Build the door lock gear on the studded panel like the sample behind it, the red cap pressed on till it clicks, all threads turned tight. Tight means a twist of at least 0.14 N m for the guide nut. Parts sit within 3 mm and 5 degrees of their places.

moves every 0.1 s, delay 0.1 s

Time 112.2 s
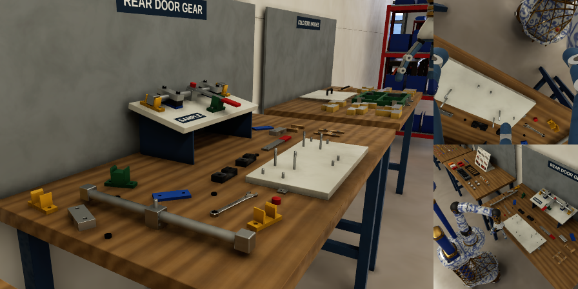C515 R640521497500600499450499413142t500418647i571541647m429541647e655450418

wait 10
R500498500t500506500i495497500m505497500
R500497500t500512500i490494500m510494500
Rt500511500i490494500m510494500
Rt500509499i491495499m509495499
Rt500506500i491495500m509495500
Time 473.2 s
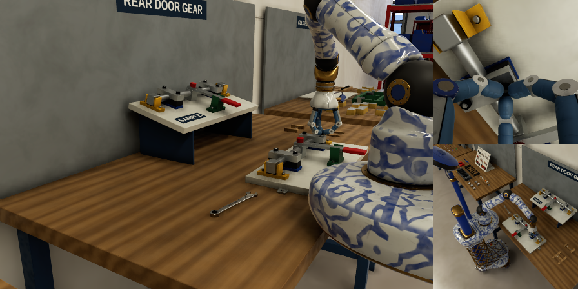C515 R588574557501600499505499400008t500488631i510506631m489506632e564475489

R499501500500486500500t500498500i501501500m498501500
R499501500500470500500t500497501i502501500m497501500
R500500500500454500500t500497500m497502500
R500500500500446500500t500498500i502500500m498501500
R500500500499444500500
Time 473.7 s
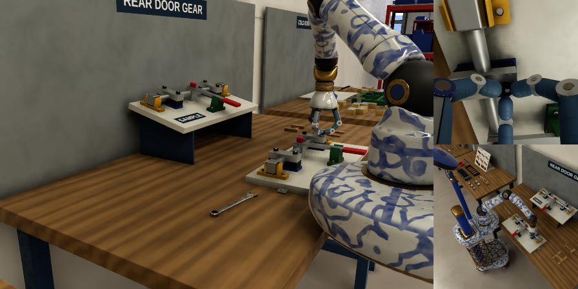C515 R588575557501600500555499417015t500485631i513508632m487508632e568473489

R500499500499445500500
R500500499500445500500t500499501
R500500499500445500500i501501500
R500499499500445500500t500498501i501501501m499501501
R500499500499445500500
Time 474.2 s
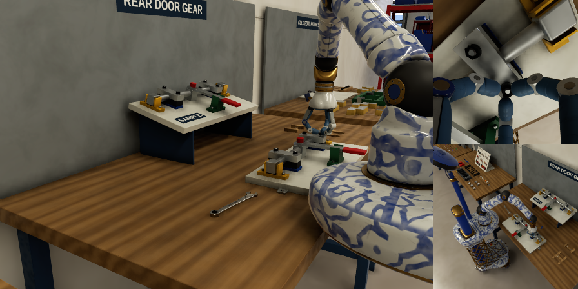C515 R588575557501600500600499505017t500484632i514508632m486508632e576469489

R500500500499445500500
R500500500500445501500i501500500
R501500499500445501500
R501500499500444500500
R500500500500444500500
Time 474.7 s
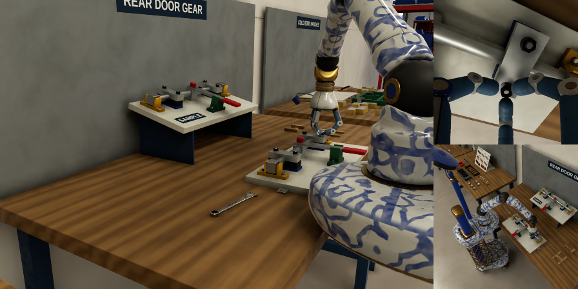C515 R588575557500600500547500588019t500482632i515509632m485509632e585467489

R500499500500445500500
R501499500500445500500
R501500500500445500500
R500500500500445500500
R500500500500445500500
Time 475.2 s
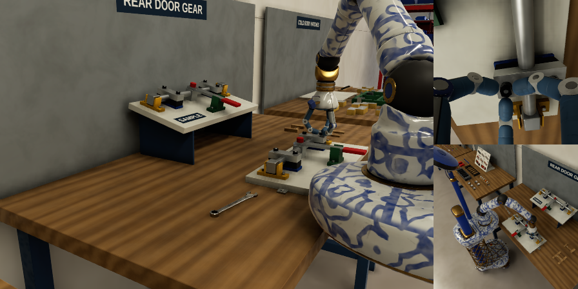C515 R588575557500600500449500586019t500482632i515509632m485509632e593467489

R500500500500445500500
R501500501500445499500
R501499501500445499500e518504501
R500500500500445500500
R500500500500445500500
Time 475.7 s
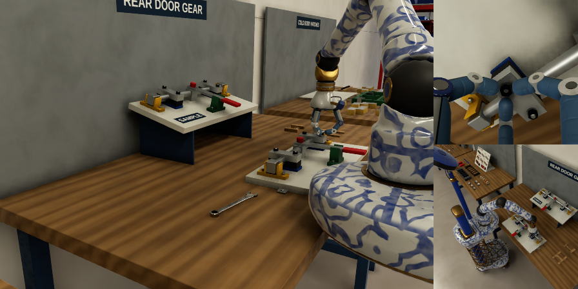C515 R589574557501600500400501500019t500482632i515509632m485509632e602469490

R500500500500445500500
R500500500500445500500
R500500500500445500500
R499500500500445500500
R499500500500445500500
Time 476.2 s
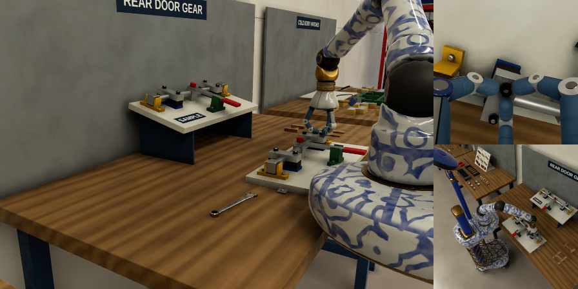C515 R589575557501600500448500414019t500482632i515509632m485509632e610472491

R499500500500449500500
R500500500500468500500
R500499500500488500500
hold
R500500500
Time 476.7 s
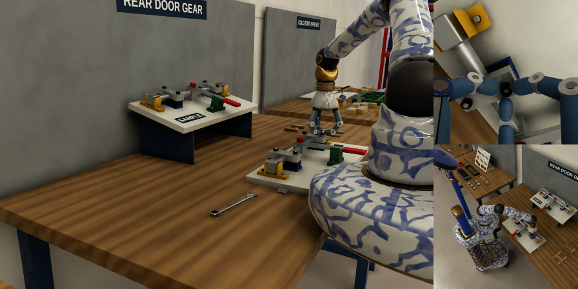C515 R589574557501600499506499400019t500482632i515509632m485509632e614473491

Rt500503500i498499500m502499500
Rt500505500i496498500m504498500
R499501500500502500500i496498500m504497500
R499501500500505500500t500504500i496497500m504497500
R500500500500511500500t500504500i496497500m504497500
R501500500500528500500t500504500i500500499m500501500
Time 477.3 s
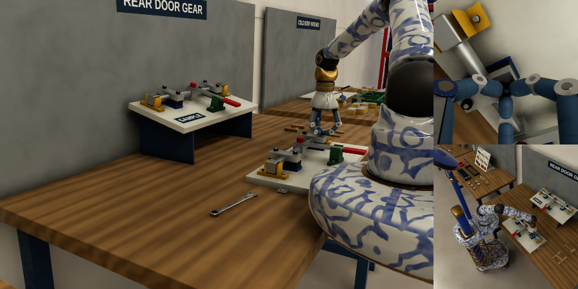C515 R588575557501600499497499400009t500488633i512506633m489506633e613473491

R501500500500545500500t500501499i496498497m504498497
R501500500500554500500t500502498i495498496m505497496
R501500499500556500500m505496496
R501500499500556500500t500502498
R500500499500555500500e488496499
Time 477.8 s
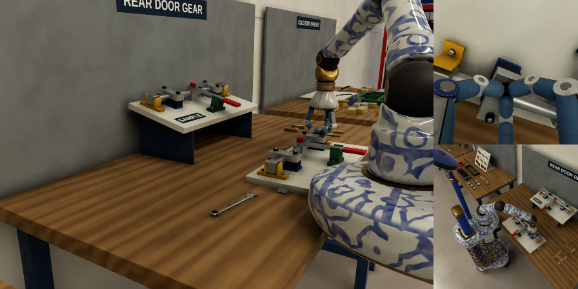C515 R589575557500600500417500444008t500489632i511506632m489506632e605470490

R500500500500555500500
R500501500500556500500
R500501499500556500500
R500500499500555500500t500503498i495497497m506497496
R500500499500555500500t500504498m507497496
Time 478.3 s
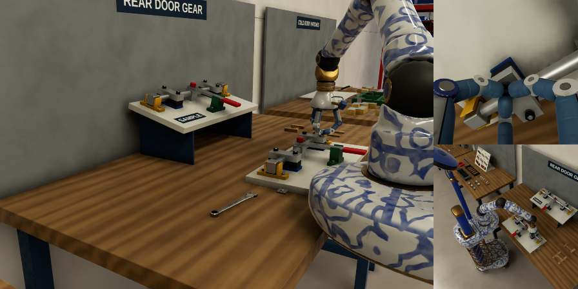C515 R589575557501600500406501533008t500489632i511506632m489505632e598468490

R500501499500555500500t500504497i494497496m508496495
R499501499500556501500t500505497i493496496m509496494
R499501499500556501500i492495495
R499501500500555500500t500505496m510495493
R499501500499555500500t500506496i491495494
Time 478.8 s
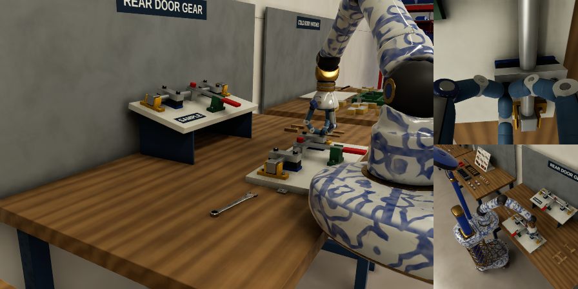C515 R589575557500600500480500598008t500489632i510506632m489506632e589467489

R499501500500555500500
R498501500500555500500
R498501500500556500500
R498501500500555500500
R499501500500555500500
